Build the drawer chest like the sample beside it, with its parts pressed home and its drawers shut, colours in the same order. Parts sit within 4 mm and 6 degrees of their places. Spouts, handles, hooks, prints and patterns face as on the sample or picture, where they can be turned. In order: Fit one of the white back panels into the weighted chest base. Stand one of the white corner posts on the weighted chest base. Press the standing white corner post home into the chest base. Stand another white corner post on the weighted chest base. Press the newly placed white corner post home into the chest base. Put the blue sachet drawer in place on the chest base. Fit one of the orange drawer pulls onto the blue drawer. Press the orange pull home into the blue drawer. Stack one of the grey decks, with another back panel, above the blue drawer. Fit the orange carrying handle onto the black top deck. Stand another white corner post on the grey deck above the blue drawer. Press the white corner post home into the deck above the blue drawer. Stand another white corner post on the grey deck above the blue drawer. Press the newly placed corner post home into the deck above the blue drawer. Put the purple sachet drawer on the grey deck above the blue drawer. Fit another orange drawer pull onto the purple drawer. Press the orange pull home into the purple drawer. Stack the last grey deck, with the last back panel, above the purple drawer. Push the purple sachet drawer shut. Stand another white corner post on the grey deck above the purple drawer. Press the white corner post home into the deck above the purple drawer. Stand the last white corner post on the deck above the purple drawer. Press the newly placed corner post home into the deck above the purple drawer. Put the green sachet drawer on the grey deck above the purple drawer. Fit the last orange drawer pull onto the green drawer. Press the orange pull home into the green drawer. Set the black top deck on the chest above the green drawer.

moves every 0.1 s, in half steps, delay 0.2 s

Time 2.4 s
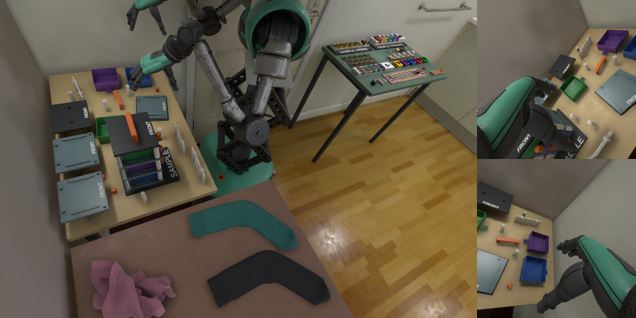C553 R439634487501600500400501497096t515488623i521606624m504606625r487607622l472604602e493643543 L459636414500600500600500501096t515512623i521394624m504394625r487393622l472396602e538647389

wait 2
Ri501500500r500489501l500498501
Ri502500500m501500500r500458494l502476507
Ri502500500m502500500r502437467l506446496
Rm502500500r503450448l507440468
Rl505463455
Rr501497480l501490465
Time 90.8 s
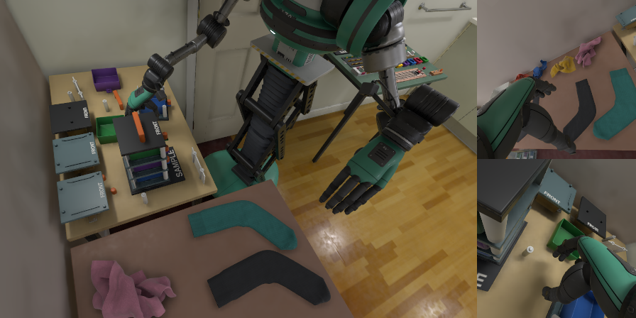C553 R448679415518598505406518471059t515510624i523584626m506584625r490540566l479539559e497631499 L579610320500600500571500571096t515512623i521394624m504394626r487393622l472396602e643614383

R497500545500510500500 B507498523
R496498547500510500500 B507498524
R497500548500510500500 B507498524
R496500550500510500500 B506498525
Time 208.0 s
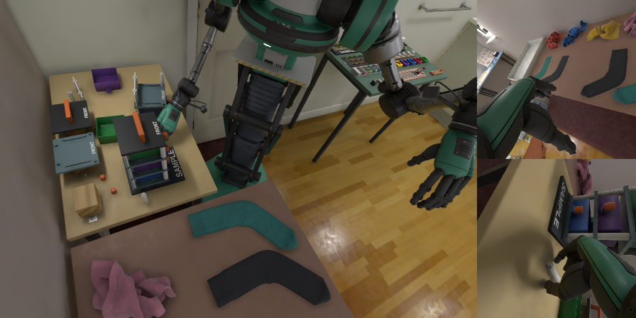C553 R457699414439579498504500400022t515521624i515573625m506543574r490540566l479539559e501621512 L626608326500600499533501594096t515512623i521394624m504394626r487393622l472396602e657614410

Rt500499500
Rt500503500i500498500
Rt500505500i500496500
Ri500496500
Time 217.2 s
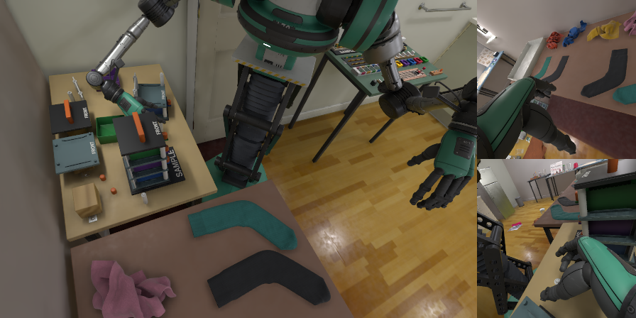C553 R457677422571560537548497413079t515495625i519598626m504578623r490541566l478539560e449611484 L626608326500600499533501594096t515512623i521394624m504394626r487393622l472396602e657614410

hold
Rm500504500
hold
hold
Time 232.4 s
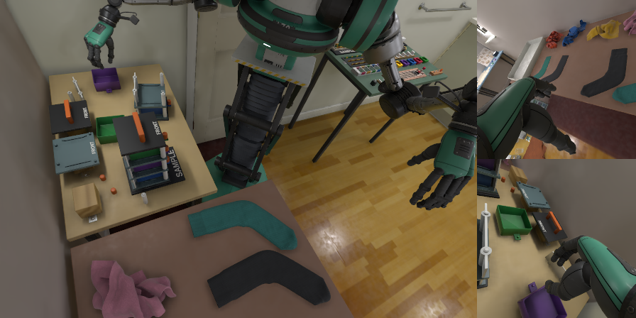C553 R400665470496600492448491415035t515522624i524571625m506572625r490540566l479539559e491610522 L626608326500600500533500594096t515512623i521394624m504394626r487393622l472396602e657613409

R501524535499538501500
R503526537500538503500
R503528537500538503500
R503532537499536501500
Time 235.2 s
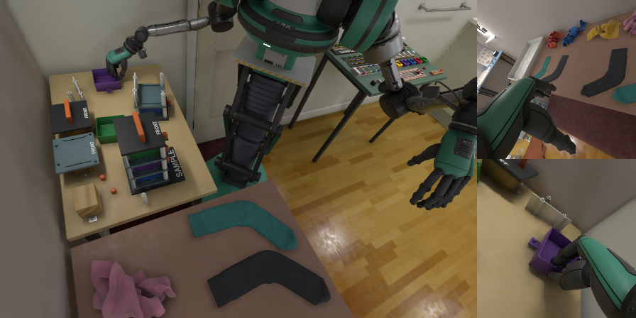C553 R401695488489599496409488461000t515538625i524553626m506553626r490540566l479539559e505621513 L626608326500600500533500594096t515512623i521394624m504394626r487393622l472396602e657613409

Rt502516494r500500497
Rt502516494i498491497m499492496r500500497l501501497
R500496500r500500497
R500476500r500500497l500500498
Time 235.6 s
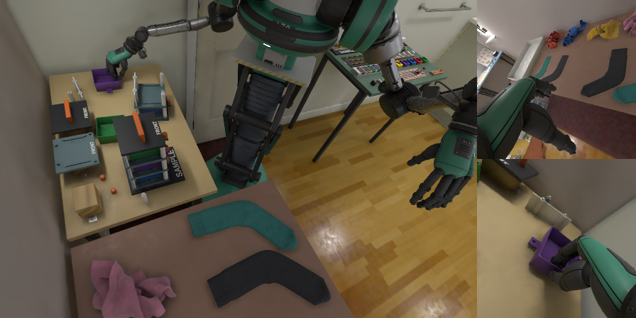C553 R401695488489599496409488461000t515540624i524553625m507553625r490540562l479539556e505621513 L626608326500600500533500594096t515512623i521394624m504394626r487393622l472396602e657613409

R500452500r500500497l500500498
R500426500
R500408497
R500398494r499501498l500501498
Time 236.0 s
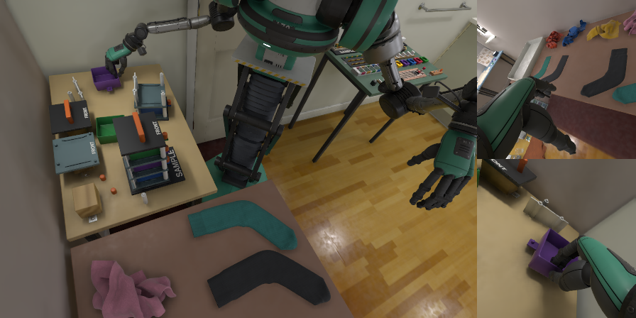C553 R401688488489599496409488461000t515540624i524553626m506553625r491540559l479540553e507619515 L626608326500600500533500594096t515512623i521394624m504394626r487393622l472396602e657613409

R501394487497496500500
R501396470497492500500e494480520
R501402453497488500500r500502499l500501499e484486516
R503414435497482500500e473488513
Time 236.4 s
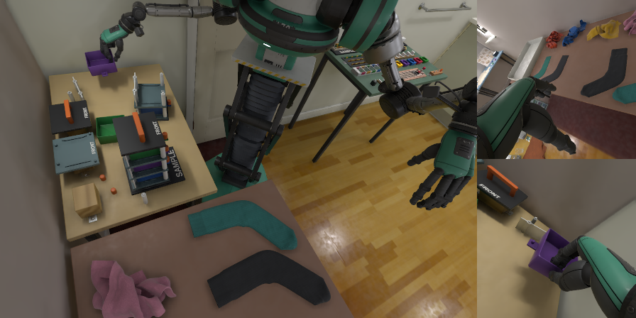C553 R401666486489599495409488460000t515540624i524553626m506553625r490541557l479541551e508614519 L626608326500600500533500594096t515512623i521394624m504394626r487393622l472396602e657613409

R504426422497478500500
R504436411497476500500
R506442407494474500500
R506438409494472500500
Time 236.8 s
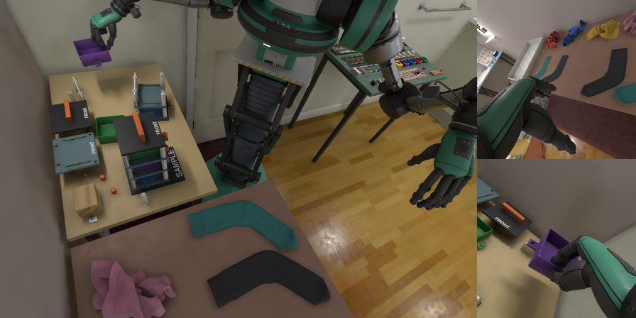C553 R402648471489599492416487448000t515540624i524553626m506553625r490542556l478542551e501612522 L626608326500600500533500594096t515512623i521394624m504394626r487393622l472396602e657613409

R507432414496470501500
R508424424496466501500
R508416435496464499500
R510408453496464499500
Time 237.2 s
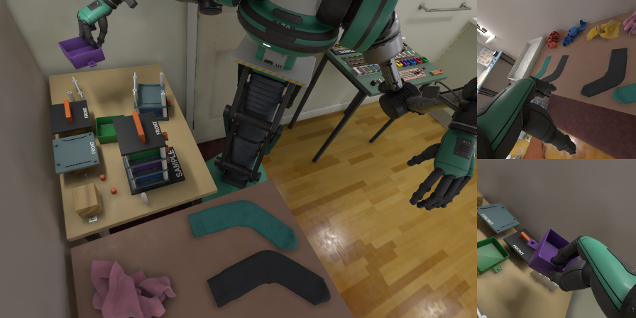C553 R403634452491599487429484432000t515540624i524553626m506553625r490542556l478542551e488610521 L626608326500600500533500594096t515512623i521394624m504394626r487393622l472396602e657613409

R513406470496462501500
R521422490496462501500
R531446506497462500500
R544476521499462501500
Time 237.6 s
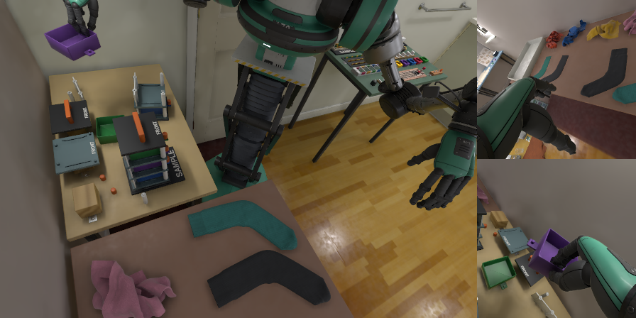C553 R405615443495598482450482415000t515540624i524553626m506553625r490542556l478542551e476605521 L626608326500600500533500594096t515512623i521394624m504394626r487393622l472396602e657613409

R554504531499462501500
R562532540499462501500
R568552545499462501500
R571564548499466501500
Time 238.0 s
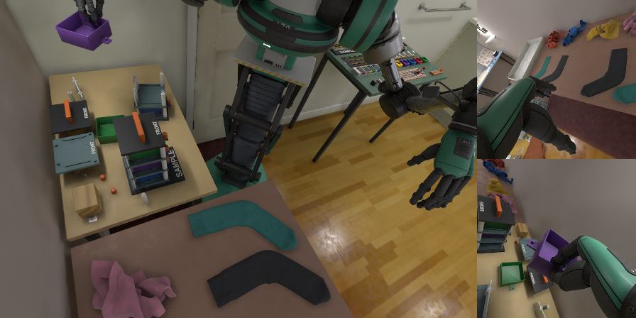C553 R415611447499598480476480405000t515540624i524553626m506553625r490542556l478542551e481607522 L626608326500600500533500594096t515512623i521394624m504394626r487393622l472396602e657613409

R571572548500468500500
R568578548500470500500
R564582544500474500500
R557588540500476500500
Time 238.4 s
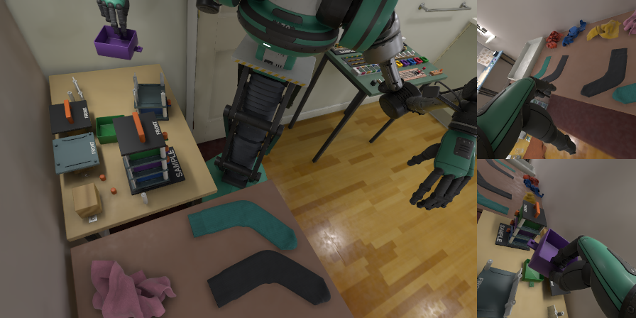C553 R431625457503598479501479402000t515540624i524553626m506553625r490542556l478542551e498611522 L626608326500600500533500594096t515512623i521394624m504394626r487393622l472396602e657613409

R548592534500480500500
R531590523500486500500
R517582511
R506566503
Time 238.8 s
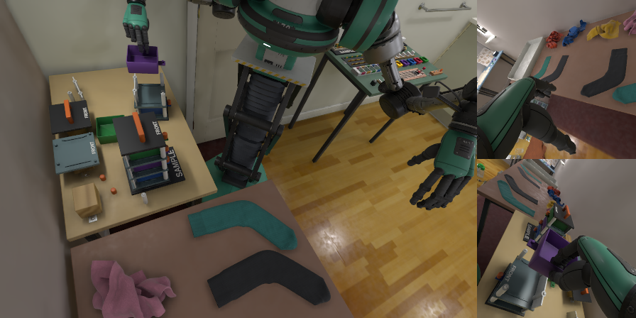C553 R442644465505598479517478404000t515540624i524553626m506553625r490542556l478542551e510613520 L626608326500600500533500594096t515512623i521394624m504394626r487393622l472396602e657613409

R501550501
R500526500501498501500
R500508500
R500500500500500500500
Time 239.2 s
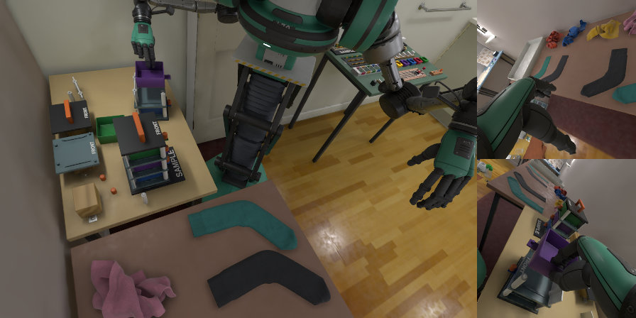C553 R444657465506598479519478404000t515540624i524553626m506553625r490542556l478542551e512615518 L626608326500600500533500594096t515512623i521394624m504394626r487393622l472396602e657613409

hold
hold
R499502501497502500500
R497508503493502499500t503515494i497491496r500501500
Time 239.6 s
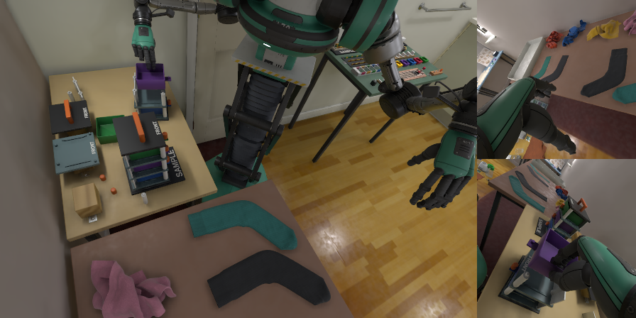C553 R444657465506598479520478404000t515540624i524553626m506553625r490542556l478542551e512615518 L626608326500600500533500594096t515512623i521394624m504394626r487393622l472396602e657613409

R499516501
R500524500
R499534499
R496540499
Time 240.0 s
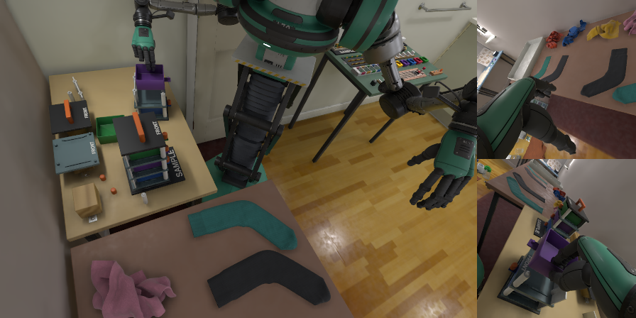C553 R444660466506597476519475405000t515540624i523553625m506553625r490543556l478542551e512616517 L626608326500600500533500594096t515512623i521394624m504394626r487393622l472396602e657613409

R496540499
R499536499
R500530500
R500522500
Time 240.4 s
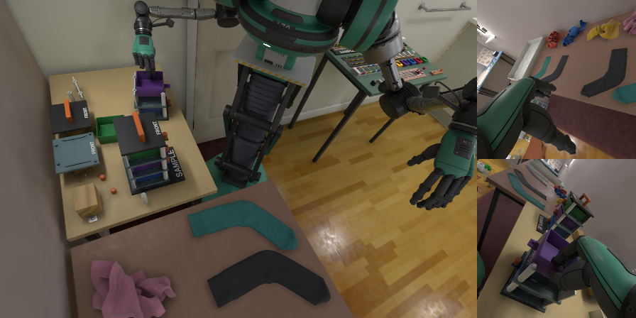C553 R443668465506597476519475405000t515540624i523553625m506553625r490543556l478542551e511618515 L626608326500600500533500594096t515512623i521394624m504394626r487393622l472396602e657613409

R500516500
R500512500
hold
R500502500
